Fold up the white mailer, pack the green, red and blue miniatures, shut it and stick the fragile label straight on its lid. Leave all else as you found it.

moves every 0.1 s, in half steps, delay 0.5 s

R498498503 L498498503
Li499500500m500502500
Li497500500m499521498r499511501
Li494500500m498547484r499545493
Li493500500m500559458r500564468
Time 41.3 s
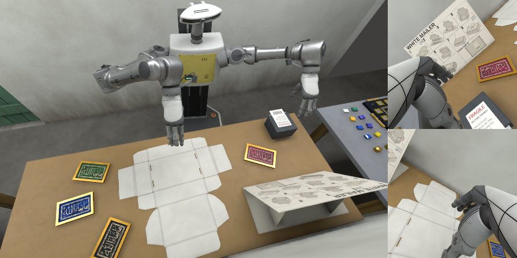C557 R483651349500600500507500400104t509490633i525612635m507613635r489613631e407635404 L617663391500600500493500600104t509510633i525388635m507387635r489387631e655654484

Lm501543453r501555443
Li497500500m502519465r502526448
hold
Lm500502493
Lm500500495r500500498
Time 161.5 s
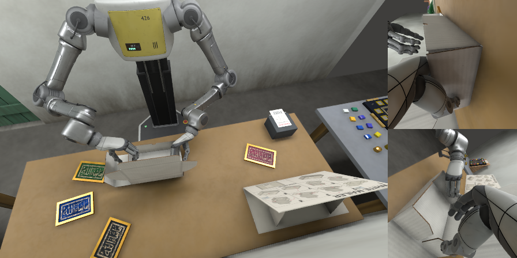C557 R423689336523592469597483519052t513517634i525584635m506585635r489585632e326661402 L484708339512555417598505518004t518455632i524435634m506435636r489435631e544683459

R481504492507502490500 L518500506i500499500m499499500
Li500498500r500500499
Lt500500499m500499500r500500499
Lt500502500i500496500m500497499r500497500
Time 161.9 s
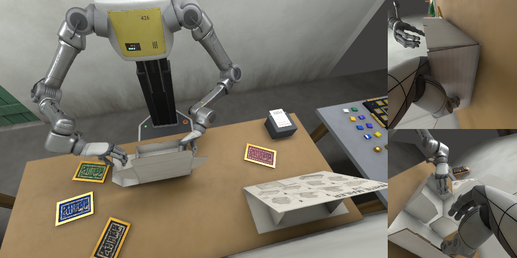C557 R414689332541588477591461514052t513517634i525584635m506585635r489585632e321661407 L494708342512553416598506518004t518455632i524435634m507435636r489435631e552679464

Lt498511501i500492501m501491499r500493500
L499492502t497514502i500492501m501493499r500493500
L500466503t498511502e506494495
L499440502503500500500e516482484
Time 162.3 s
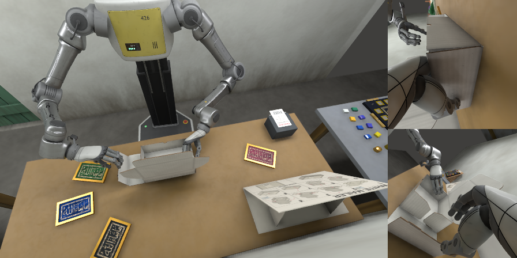C557 R410690330547586481588455511052t513517634i525584635m506585635r489585632e321663409 L497708342512553416598506518008t517458632i524433634m506433636r489433631e555676465

L496434499515498503500i500500501m500501500e528466461
L488442496527498507500t500501500i500501500e530456440
L473458493534498507500i500502500
L459472493535496505500
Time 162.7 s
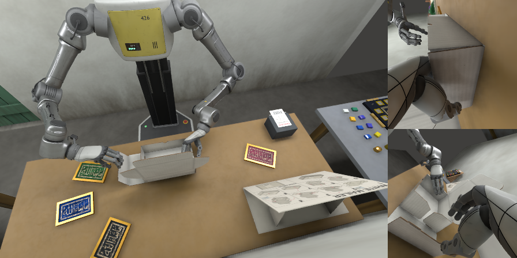C557 R411690330546587481589455511052t513517634i525584635m506585635r489585632e321662409 L497707342512553416598506518027t515469633i525426635m507426635r489426631e555676465

L451486492535496505500
L449496493536496508500t500499500i500501500m500502500r500501500
L449500493536496508500t501496500i500504500m500505500r500504500
L450502491536498508500
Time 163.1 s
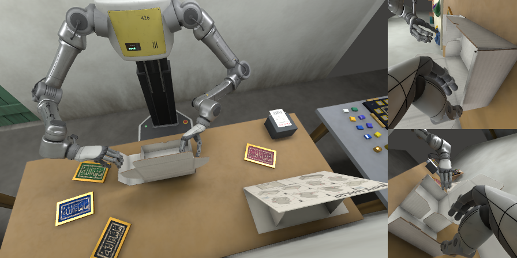C557 R411690330546587481589455511052t513517634i525584635m506585635r489585632e321662409 L495694342511565424598507520030t515472634i524425635m507426635r489425631e560670458

L453508491536498508500t501496500i500504500m500505500r500504500
L455514490534496507500t500497500i500504500m500505500r500504500
L466526493534496507500t500497500i500504500m500505500r500504500
R500504503500500497500 L479538495536496508500t500497500i500504500m500505500r500504500
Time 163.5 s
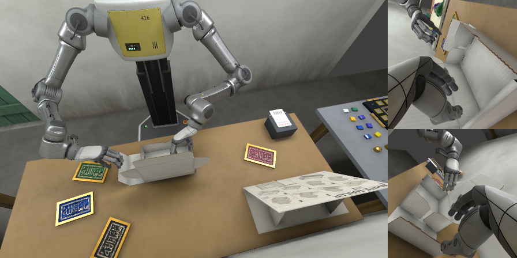C557 R410690330546587481589455511052t513517634i525584635m506585635r489585632e321662409 L485693341510583445597505525029t515472634i525427635m507428635r489426631e558665442

R502524504500502493500 L491544496536496508500t500497500i500504500m500505500r500504500
R505544503499502487500 L498550496531496508500t500497500i500504500m500505500r500504500
R506552502499500484500 L502556497523498506500t500497500i500505500m500505500r500504500
R505548503500500486500 L503558500515498503500t501497500i500505500m500505500r500504500
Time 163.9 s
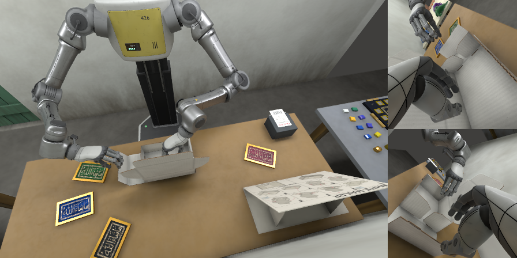C557 R410690330546587481589455511052t513517634i525584635m506585635r489585632e321662409 L474696339506595469596503528018t516467634i525432635m507434635r489431631e552662428

R504528505501502491500 L502554501509498501500t501497500i500505500m500504500r500504500
L500544503t501497500i500505500r500504500
L504532505t501496500i500504500r500504500
Lr500504500
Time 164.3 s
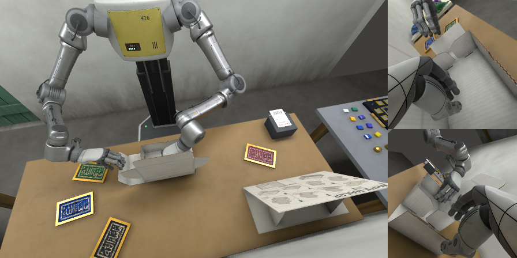C557 R411696330552583480585449510052t513517634i525584635m506585635r489585632e323666411 L472708339501600495595500531009t516464634i525437635m507440635r489436631e546661420

Lt501494500
Lt501494500
Lt501493500
Lt501495499
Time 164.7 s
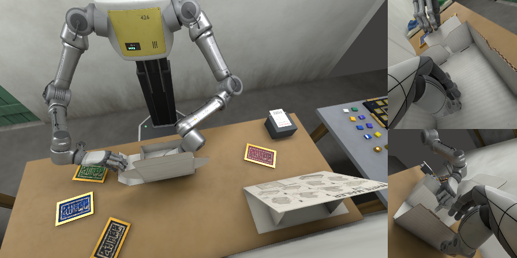C557 R412701331557580480582444510052t513517634i525584635m506585635r489585632e326671414 L472715339500600500595500532003t516462634i524442636m507445635r489441631e542662419

R501498496 Lt502484495i498509497m499504498
R500498493 Lt503473488i497515494m499508496
Lt504467483i496519491m499510495
Lt504468484
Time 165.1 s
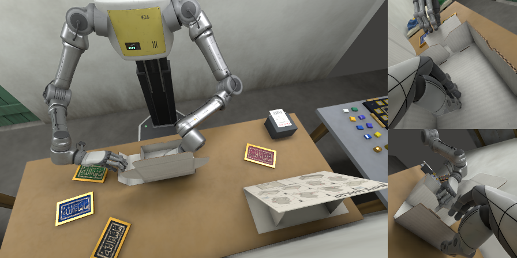C557 R412701331556580480583444509052t513517634i525584635m506585635r489585632e327671413 L472714339501600500595499532000t517460635i525443636m507445635r489444631e542662418

Lt504469485i496516492m500506497
Lt504469485
R502504497498498499500t500502500r500498500 Lt504469484
R504514491500496497500t501507500i500498500m500499500 Lt504469484
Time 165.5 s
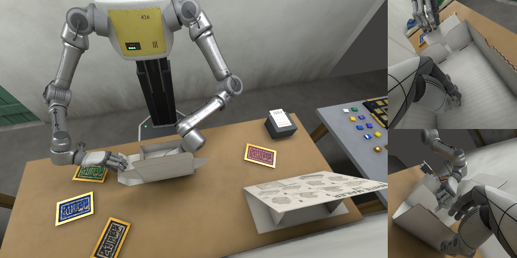C557 R412701330556580480583444509052t513517634i525584635m506585635r489585632e327671413 L472715339501600500595499532000t518455634i525447635m506448634r489444631e542662418

R508522486499496494500t500503500i500499500 L500530507500500500500t504469485
R510522485500496493500t500503500i500496500m500496500r500496500 Lt504469485
R508522486500496493500t500503500i500496500m500495500r500494500 Lt504469485
R506522487500496493500i500496500 Lt504469484
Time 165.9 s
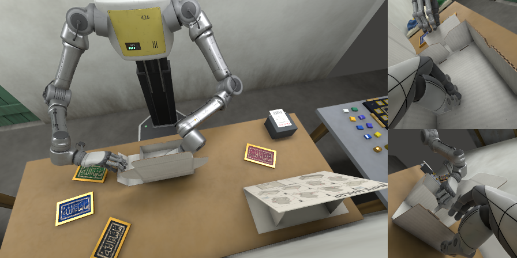C557 R412701330556580480582444510051t513517634i525584635m506585635r489585632e327671413 L472715339500600500595500532000t518455634i524447635m507450633r489444631e542662418

R507520490499496494500t501504500i500496500m500495500r500495499 Lt504469484
R510518497498498496500i500496500m500496500 Lt504469484
R507518500500500497500t501504500i500496500m500496500r500496500 Lt504469485
R506516502501500496500i500496500m500496500 Lt504469485
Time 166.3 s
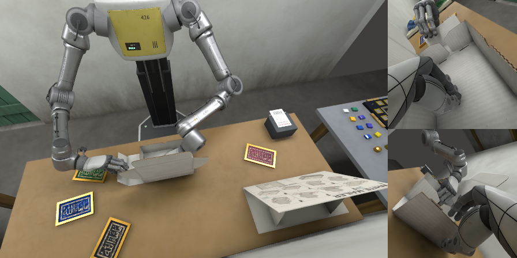C557 R413705327561577482579441513045t514521634i525582635m506582635r489582632e331672411 L472715339500600500595500532000t518455634i524447635m507450633r489444631e542662418

R512514501501500496500t500502500i500499500m501500500 Lt504469485
R519508504t501509498i500496499m500498499 Lt504469484
R519496504t500501500i500500501m500499500 Lt504469484
R517482504t500503499i500499500m500499500r500498500 Lt504469484
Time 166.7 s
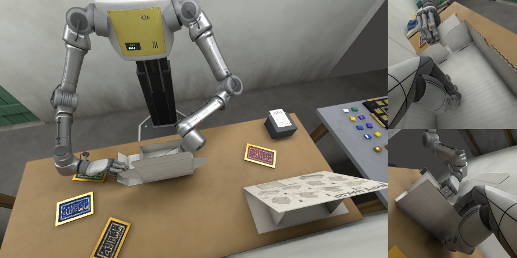C557 R415710326564574482577437515035t514525634i525577635m506577635r489576631e337673408 L472715339500600500595500532000t518455633i524447635m507450633r489444631e542662418

R517470504t500502500 Lt504469484
R519464504t500503500i500501500m500501501r500500499 Lt504469484
R522460503t500501500i500504500m500504500r500505500e491492496 Lt504469485
R527458504501502496500t500501499m500504500r500506500e493494495 Lt504469485
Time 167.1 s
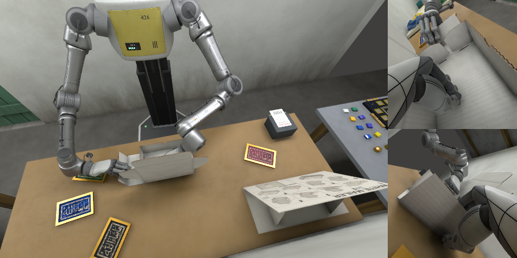C557 R418712326566573482575436515029t515528634i525573635m506574635r489574632e339675409 L472715339501600500595500532000t518455634i524447635m507450633r489444631e542662418

R533460506502502494500i500504500r500506500 Lt504469484
R537462507501502491500t500502499i500504500m500504500r500506500 Lt504469485
R545464510501502491500t501504499i500504500r500506500 Lt504469484
R551470511501500491500t501503499i500505500m500505500r500507500 Lt504469484
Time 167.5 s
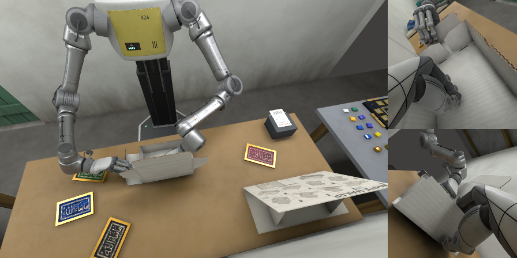C557 R420705327565574482576436515036t514522635i525574635m506574635r489573631e338675409 L472715339501600500595499532000t518455634i524447635m507450633r489444631e542662418

R545482510500500493500t501504500m500504500r500506499 Lt504469484
R527496507 Lt504469484
R506504502502500497500t500499501i500503500m500503500r500504499 Lt504469484
R484508498t499496501i500504500m500503500 Lt504469485
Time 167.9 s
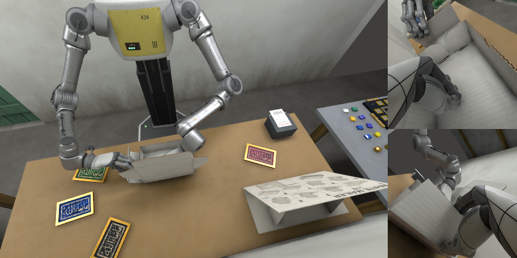C557 R426696328568571481574434513046t513516634i525579635m507579635r489581631e336674409 L472715339501600500595499532000t518455634i524447635m507450633r489444631e542662418

R472510495t499494500i500503500r500501500 Lt504469485
R467510494t499494500r500498501 Lt504469484
R466512493t499496500i500501500m500502500r500498501 Lt504469485
R466516493t499495500i500503500m500503500r500501501 Lt504469485
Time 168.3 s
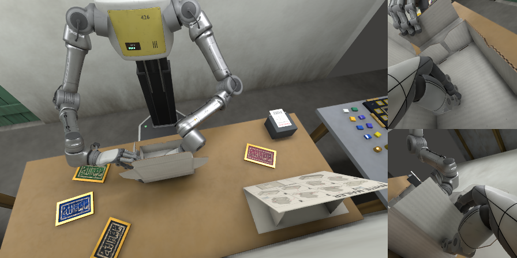C557 R432692329569570481572432513046t514521633i525583635m507584635r489588631e338675408 L472715339500600500595500532000t518455633i524447635m507450633r489444631e542662418

R470528494t500497500m500503500 Lt504469484
R479546495502500501500t500497500i500504500m500504500r500503500 Lt504470485
R491552496i500503500 Lt504470485
R497550498500500503500 Lt504469485
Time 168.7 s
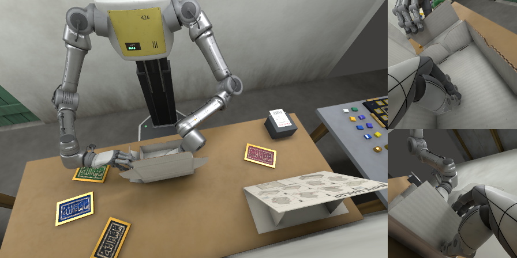C557 R426694329570569481571431512056t513514634i525586635m507586635r489589631e337674409 L472715339500600500595500532000t518455634i524447635m507450633r489444631e542662418

R507538500t500498500i500503500m500502500r500502500 Lt504469485
R525520506500502503500t500497500i500503500m500503500r500504500e510502497 Lt504470485
R534498507i500503500m500503500r500503500e504502498 Lt504470485
R530478506501500498500t499496500i500504500m500505500r500505500 Lt504470485
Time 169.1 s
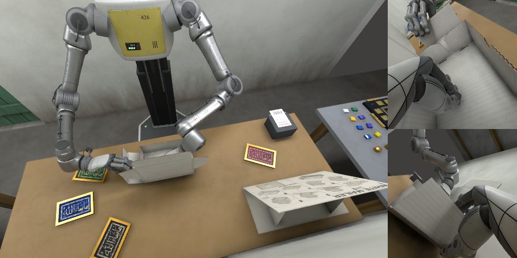C557 R421702328570569482571431512063t512511634i525590635m507590635r489591632e337675410 L472715339500600500595500532000t518455634i524447635m507450633r489444631e542662418

R525466506t500498500i500502500m500503500r500502500 Lt504470485
R524462505t499495500i500505500m500505500r500505500 Lt504470485
R525464506500502500500t500498500i500502500m500502500r500502500 Lt504470485
R528466505500502497500t499495500i500505500m500505500r500505500 Lt504470485
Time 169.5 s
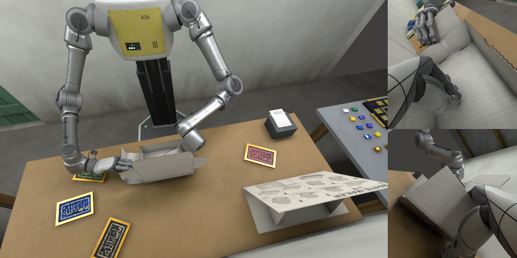C557 R424708328569570482572432511069t512508634i525593635m507593635r489594632e340677411 L472715339500600500595500532000t518455634i524447635m507450633r489444631e542662418

R530466506499502494500t500498500i500502500m500502500r500502500 Lt504470485
R531468508500502493500t499495500i500505500m500505500r500505500 Lt504470485
R533472506500502490500t500499500i500502500m500502500r500502500 Lt504470485
R536476508500504483500t500501500 Lt504470485
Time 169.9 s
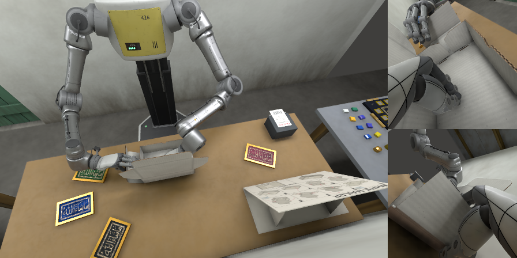C557 R430701329569570482572431511078t511504634i525598635m507598635r489598632e340677410 L472715339500600500595500532000t518455634i524447635m507450633r489444631e542662418

R530484506500504483500t501505500 Lt504470485
Rt501506501 Lt504469485
Rt501506501 Lt504470485
Rt501506501 Lt504470485
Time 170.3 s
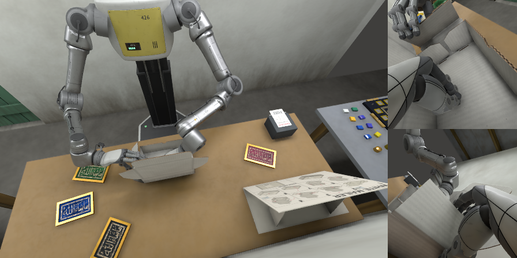C557 R436694331572567481569429510090t510496633i525602635m507602635r489603632e341677411 L472715339500600500595500532000t518455634i524447635m507450633r489444631e542662418

Lt504470485
R500502500t500503501r500498500 Lt504470485
R498504499t500507501i500496500m500498500r500494500 Lt504470485
R498506499t500509501i500495501m500497500 Lt504470485
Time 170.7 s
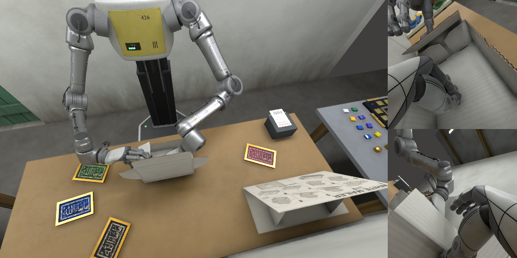C557 R441691332577560479563423508090t510496633i525602635m507603635r489603632e345680413 L472715339500600500595500532000t518455634i524447635m507450633r489444631e542662418

R497508498t500508501 Lt504470485
R497508498498498499500t500507500i500497500m500498500r500497500 Lt504470485
R496506499t500505500 Lt504470485
R498506499t500504500m500498500 Lt504470485
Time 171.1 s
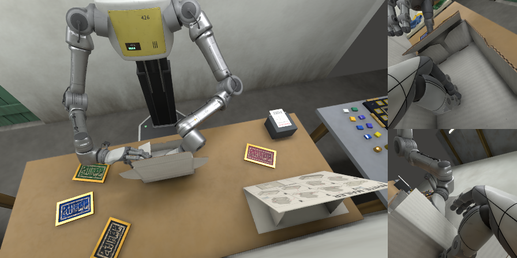C557 R441691332577560479563423509088t510498634i525602635m507603635r489602632e345680413 L472715339500600500595500532000t518455634i524447635m507450633r489444631e542662418

R498508499t500505500i500497500m500497500r500497500 Lt504470485
R497508498t500505500m500496500r500497500 Lt504470485
R497508498t500505500i500496500r500496500 Lt504470485
R498508499500498503500t500504500i500496500m500496500r500496500 Lt504470485
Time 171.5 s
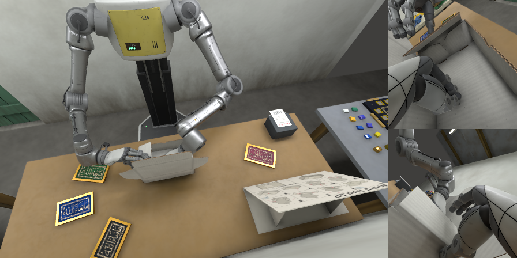C557 R440692332577560479563423510077t511505634i525597636m507600635r489597632e345681413 L472715339500600500595500532000t518455634i524447635m507450633r489444631e542662418

R498508499t500504500i500496500m500496500r500496500 Lt504470485
R498508499t500504500i500496500m500496500r500496500 Lt504470485
R498508499499500502500t500505500i500496500m500496500r500496500 Lt504470485
R497508498t500505499i500496500m500496500r500496500 Lt504470485
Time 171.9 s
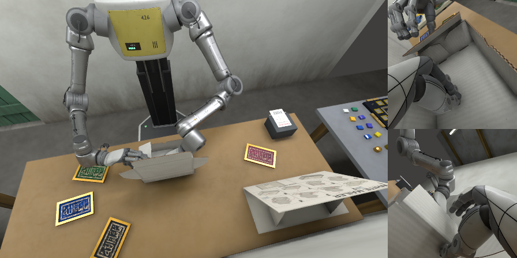C557 R439694331577560479563423510069t512510634i525594636m507596635r489593632e345681413 L472715339500600500595500532000t518455634i524447635m507450633r489444631e542662418

R497508498500498503500t500505499i500496500m500495500r500495500 Lt504470485
R501508498500498510500t500505499i500495499m500495499r500495500 Lt504470485
R504508498499496522500t500505500i500495500m500495500r500495500e482476477 Lt504470485
R506508499498496530500t500504500i500496500m500496500r500496500e476466468 Lt504470485
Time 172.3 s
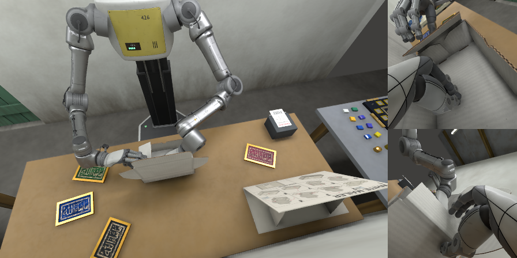C557 R439695331577561480564424510060t513514634i525589636m507592635r489589632e345681412 L472715339500600500595500532000t518455634i524447635m507450633r489444631e542662418

R507508500496496534500t500504500i500496500m500496500r500496500 Lt504470485
R509510501494498533500t500504500i500495500m500496500r500496500 Lt504470485
R506508502491500530500t500504500r500496500 Lt504470485
R506510502486502530500t500504499i500496499m500497500 Lt504470485
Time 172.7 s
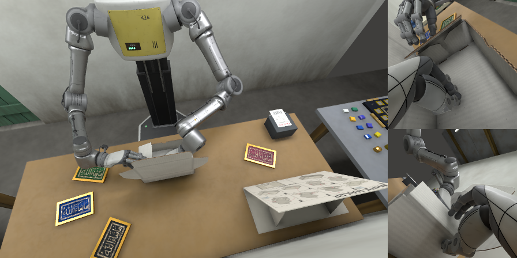C557 R438697331573566480568428512049t514520633i525584635m507586635r489583632e345680411 L472715339500600500595500532000t518455634i524447635m507450633r489444631e542662418

R506510502484504530500t500505499i500495499m500497500r500497500 Lt504470485
R505510503482504529500t500504499m500497500r500497500 Lt504470485
R505512503480504525500t499503500 Lt504470485
R503514502477502523500t499503500i500497500m500498500 Lt504470485
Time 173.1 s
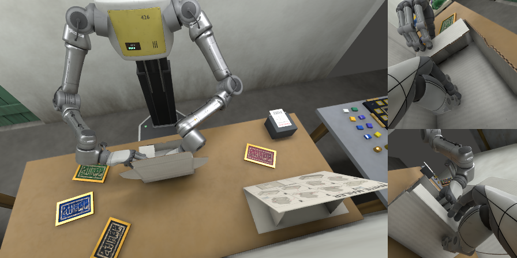C557 R439700331555581479583447516040t514524634i525580636m507581635r489578632e340673405 L472715339500600500595500532000t518455634i524447635m507450633r489444631e542662418

R502512504473502520500t499503500r500499500 Lt504470485
R500512503472502519500t499503500i500497500m500498500r500498500 Lt504470485
R500516503472502519500t499503500m500498500r500497500 Lt504470485
R499516502471502514500t499503500i500498500m500498500 Lt504470485
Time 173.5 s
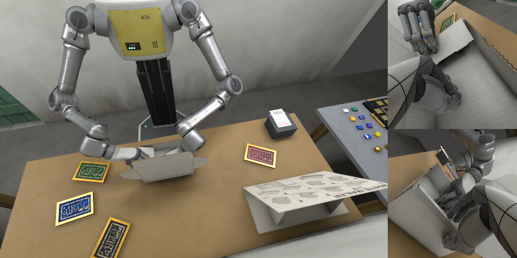C557 R439702331536587467593469519033t515528633i525576635m507578635r489574632e338670403 L472715339500600500595500532000t518455634i524447635m507450633r489444631e542662418

R496514499470504504500t499505499i500497500m500497500r500498500 Lt504470485
R494514498471504496500t499506499i500497500m500497500r500498500 L501516506t504470485
R494516498472504495500t499506498i500495499m500497499r500498500 L501490506t504470485
R492516497472504495500t498506498i499494499m500497499r500498500 L499454504500494500500t504469484
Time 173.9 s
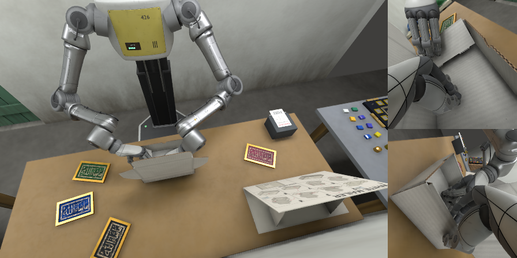C557 R439704331522584450597488521028t515530633i525573635m507576635r489572632e339672405 L472715339500600500595500532000t518455634i524447635m507450633r489444631e542662418

R493514500470504494500t498507498i499494499m500497499r500498500 L499416504498486499500t503471485m499505497
R495512504476504495500t498508498 L505402511500478500500t502478490i498512494m500499499r499495502
R495510504t498510498i500495499m500498500 L513404519499472502500t496508502i502485503m502475505r499477505e525488513
Rt498511497i500493499m500498500r500499500 L526422533500470500500t492543503i502457503m502449504r500453503
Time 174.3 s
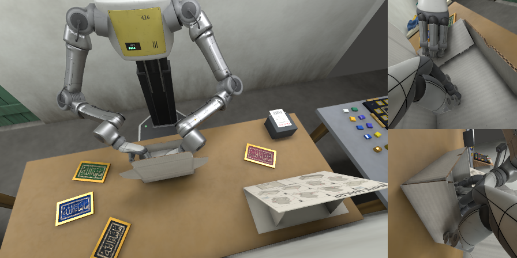C557 R438706331518571432598495521022t516534633i525572635m506572635r489569632e340678412 L472715339500600500595500532000t518454633i524446635m507450633r489444631e542662418

Rt498512497i500492499m500497500 L543446550500470500500t491552502i501452501m502449502r500452499
R497508500t498513496i500491498r500498500 L549464559500472500500t492548498i499463499m498466499
Rt498514495i499490497m500497499 L546476557502476501500t496525496i498478496m498482497r500484496
R498510499t498516495i499490497m500497499r500498500 L531486539502484501500m498491498
